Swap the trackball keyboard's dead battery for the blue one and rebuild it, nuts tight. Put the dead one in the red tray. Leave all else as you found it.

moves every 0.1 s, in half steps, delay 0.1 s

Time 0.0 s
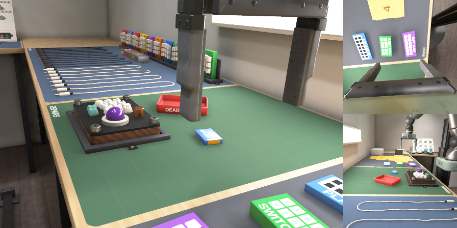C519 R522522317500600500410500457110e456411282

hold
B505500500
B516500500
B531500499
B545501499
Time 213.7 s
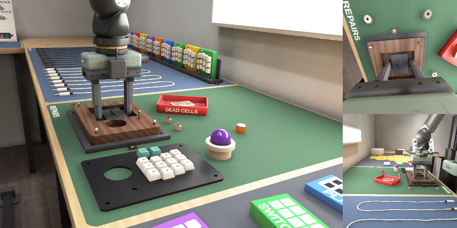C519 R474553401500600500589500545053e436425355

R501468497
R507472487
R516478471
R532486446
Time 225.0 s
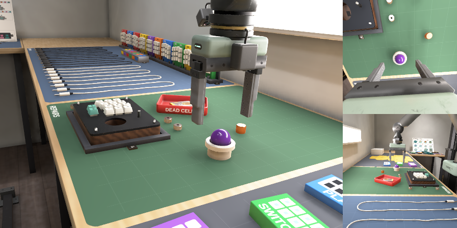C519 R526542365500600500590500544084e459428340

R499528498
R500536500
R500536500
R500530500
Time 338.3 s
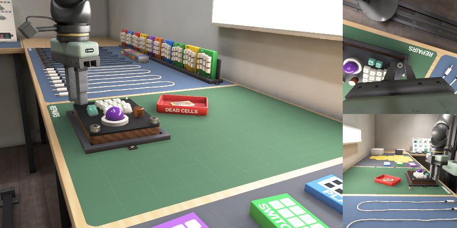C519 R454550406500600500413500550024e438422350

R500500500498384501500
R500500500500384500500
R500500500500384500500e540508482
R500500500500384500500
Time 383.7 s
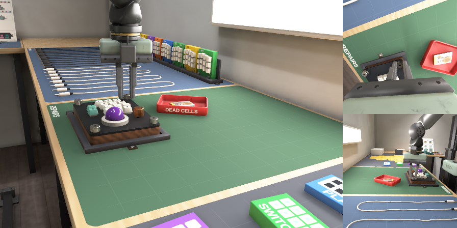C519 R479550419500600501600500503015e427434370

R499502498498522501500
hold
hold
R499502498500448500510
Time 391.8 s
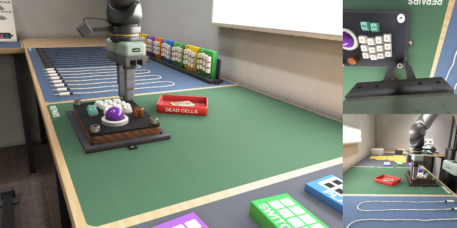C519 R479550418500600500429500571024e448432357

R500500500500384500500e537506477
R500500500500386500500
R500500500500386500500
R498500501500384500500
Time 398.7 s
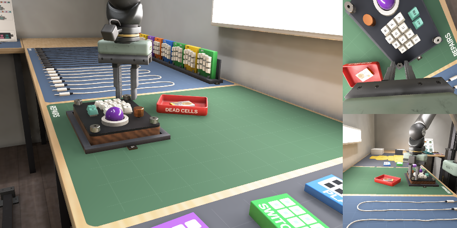C519 R478551418500600500401500489024e456433353

R503500501498384501500
R500500500500384500500
R500500500500386500500
R500500500500386500500e540518478
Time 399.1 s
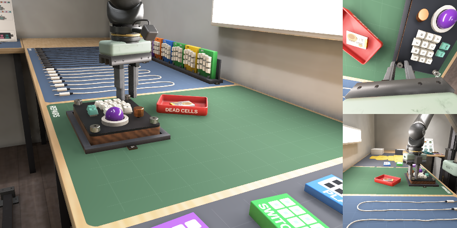C519 R479550418500600500447500415024e463436349

R500500500500384500500
R500500500500384500500
R498500501500384500500
R500500500500384500500
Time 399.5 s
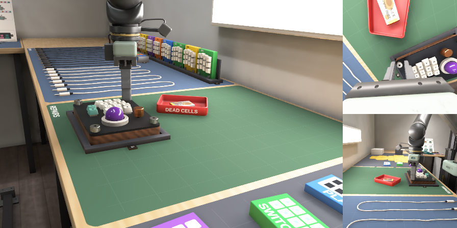C519 R478551418500600500533500406024e471440344

R500500500500392500500e535526481
R500500500500434500500
hold
R500500500500498500500
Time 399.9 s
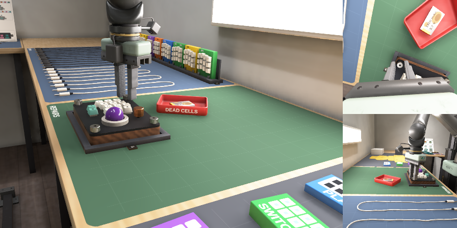C519 R479550418500600500583500444024e476444341

R500502500
hold
hold
R500500500500550500476
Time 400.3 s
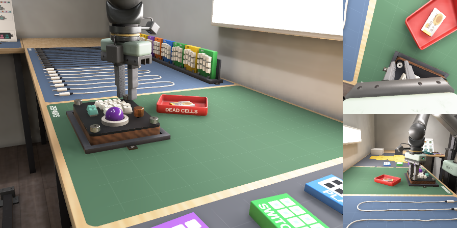C519 R479551418500600500583500444024e476444341

R500500500500600500500
R500500500500616500500
R500500500500616500500
R500500500500616500500e470482517
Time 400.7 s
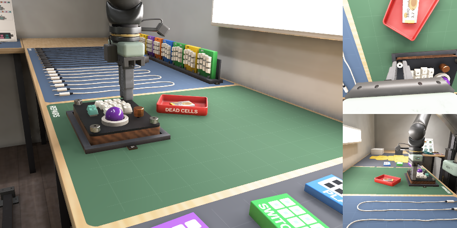C519 R479551418500600500525500403015e468439346

R500500500500616500500
R500500500500616500500
R499500498500616500500
R499500498500616500500
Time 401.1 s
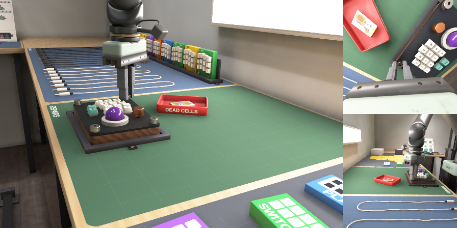C519 R479551418500600500440500420015e461435350

R499500498500616500500
R499500498500616500500
R499500498500616500500e469492518
R499500498500614500500
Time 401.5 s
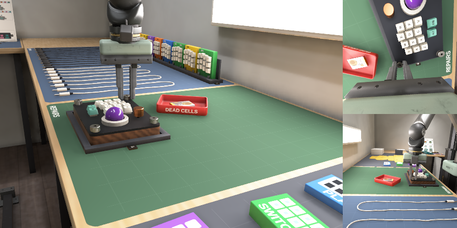C519 R479551418500600500400500498015e453433354

R499500498500614500500
R499500498500616500500
R499500498500618500500
R499500498500618500500
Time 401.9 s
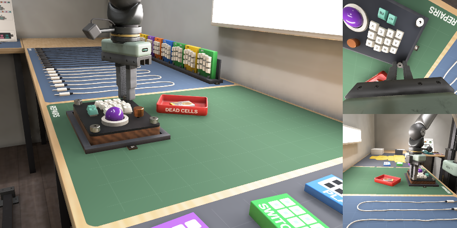C519 R479551418500600500435500576016e445432359

R502500499500618500500e471500518
R502502499500618500500
R501502497500618500500
R499502498498618501500
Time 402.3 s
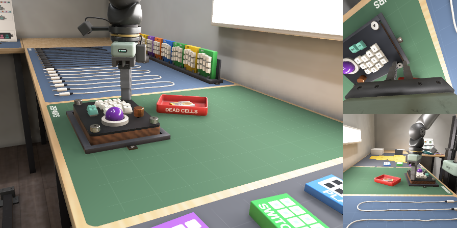C519 R479551418500600501519499598016e438432363

R501502497498618501500
R500502496500618500500
R498502497499618498500e470508519
R499502498498618501500
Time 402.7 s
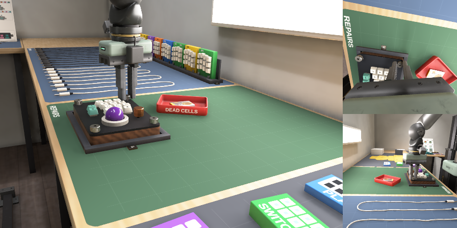C519 R479550418500600501589500546016e430434368

R497502499500608500500
R498502501500568500500
R500502500500524500500
hold
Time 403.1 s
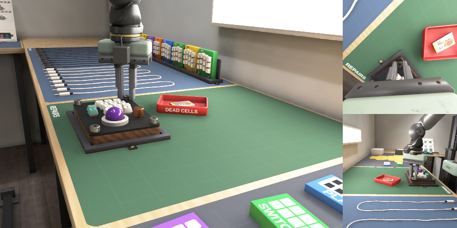C519 R479550418500600500599500484015e426435371

hold
R500502500500500500523
hold
hold
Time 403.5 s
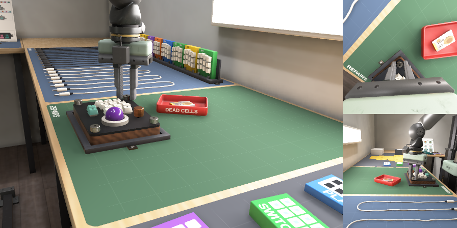C519 R479551418500600500599500484038e426435371

hold
R500492500
R500476500
R500460500
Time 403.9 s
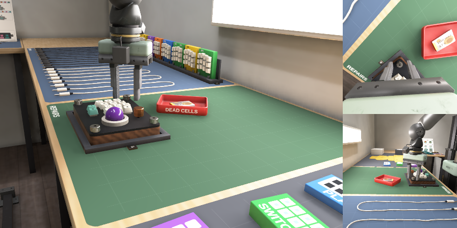C519 R479549418500600500599500484038e426434370

R500450500
R497444486500488500500
R488442463500466500500
R483440445500452500500
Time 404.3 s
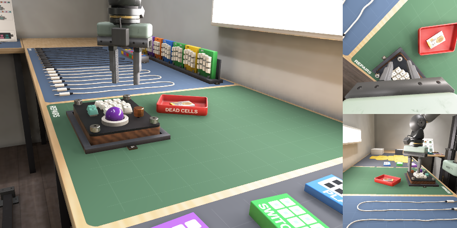C519 R478538416500600501600500492038e423427362

R481434437497446499500
R483438441497446499500
R486454455500446500500
R492472473500460500500
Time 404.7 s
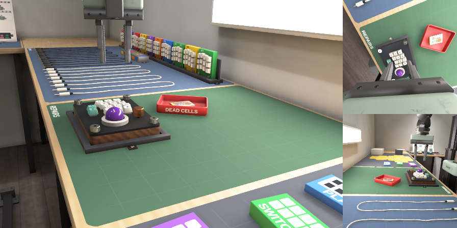C519 R474524403501600500595499532038e421416346

R496488489498482501500
hold
hold
hold
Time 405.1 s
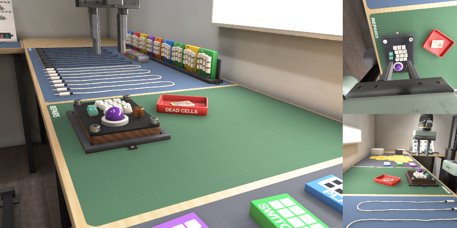C519 R473522401500600500589500545038e421415344

hold
hold
hold
hold
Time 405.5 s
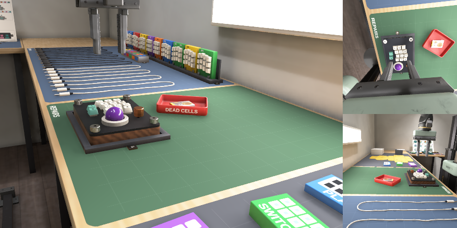C519 R473522401500600500589500545038e421415344

hold
hold
hold
hold
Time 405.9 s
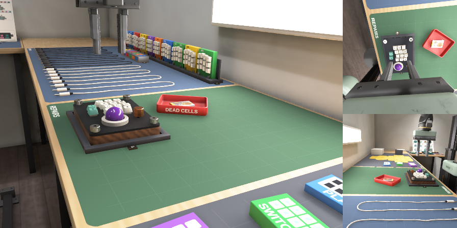C519 R473522401500600500590500545038e421415345

done
